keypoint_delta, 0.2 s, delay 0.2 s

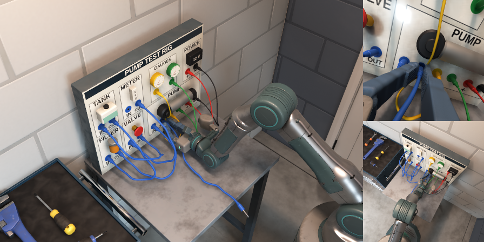R -55 1102 1078, -71 3 71, 70 -7 71, 12. Base. Camera 2057, 0 71 70, 100 0 0

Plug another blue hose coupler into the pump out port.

R485498516508498509492500493
